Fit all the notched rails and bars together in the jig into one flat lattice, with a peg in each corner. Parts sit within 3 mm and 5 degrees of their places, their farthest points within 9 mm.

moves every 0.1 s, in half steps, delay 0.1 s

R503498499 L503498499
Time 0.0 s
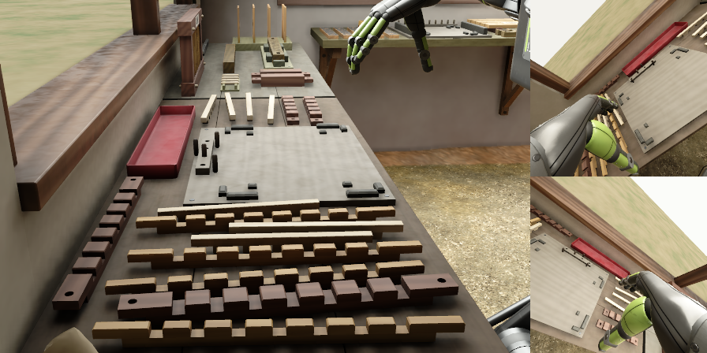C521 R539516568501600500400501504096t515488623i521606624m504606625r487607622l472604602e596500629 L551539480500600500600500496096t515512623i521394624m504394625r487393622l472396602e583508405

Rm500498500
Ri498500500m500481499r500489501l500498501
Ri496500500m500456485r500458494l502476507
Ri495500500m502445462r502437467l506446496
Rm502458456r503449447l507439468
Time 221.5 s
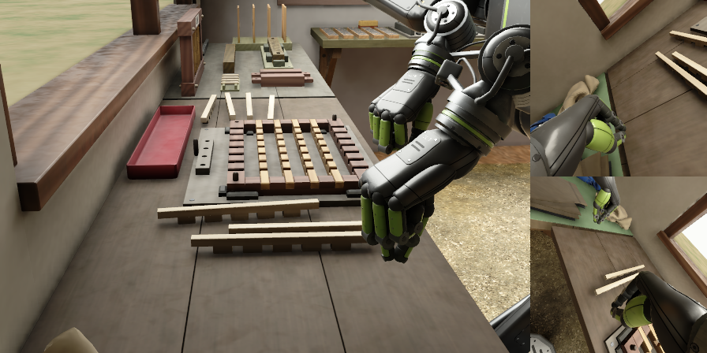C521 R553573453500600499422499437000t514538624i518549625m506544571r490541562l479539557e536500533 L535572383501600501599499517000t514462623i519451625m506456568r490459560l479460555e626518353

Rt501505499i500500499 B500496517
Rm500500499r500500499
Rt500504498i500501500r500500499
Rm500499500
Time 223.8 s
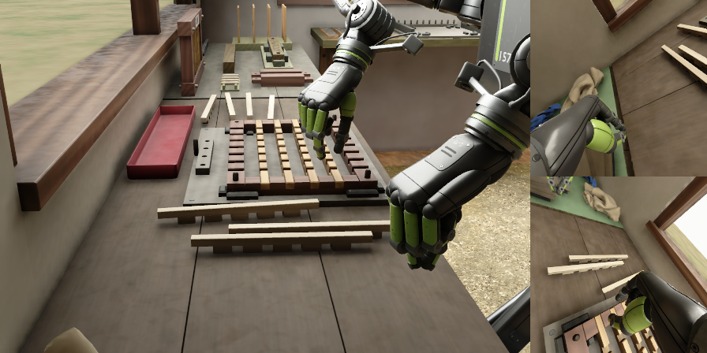C521 R524573475500600499425499434014t514526625i515568626m506543574r490540566l478540559e535500566 L540572381501600502598499521000t514462623i519451625m506456568r490459560l479460555e634518355

R418500574
R418498574e524500548
R418500574e522498540
R417500573
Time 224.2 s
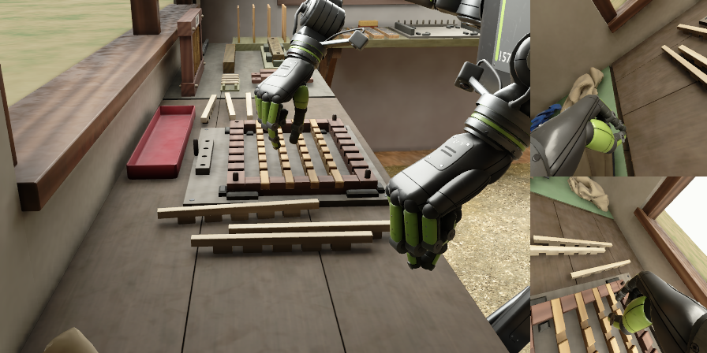C521 R506574491501600499425501434013t515527624i515568626m506543574r490540566l479539560e541502579 L540572381501600501598499521000t514462623i519451625m506456568r490459560l479460555e634518355

R419500572502498501500t500501500
R419500572
R418500574
R423500570
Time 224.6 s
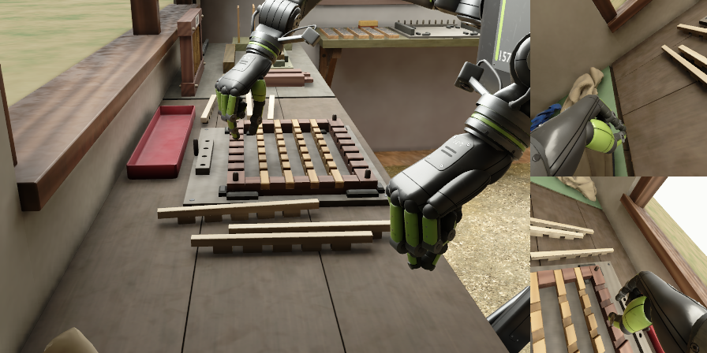C521 R488574506501600500425501433012t515528624i515568626m506543574r490540566l479539560e544504585 L540572381501600501598499521000t514462623i519451625m506456568r490459560l479460555e634518355

R427500568
R433504562
R441506553e490516489
R457510539e489516488
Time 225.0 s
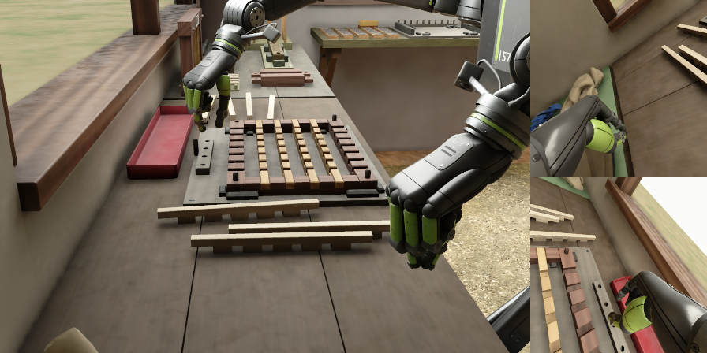C521 R472575520501600500425501433012t515528624i515568626m506543574r490540566l479539560e543509586 L540572381501600501598499521000t514462623i519451625m506456568r490459560l479460555e634518355

R472510525e490514489
R486508515e494512494
R497502505
hold
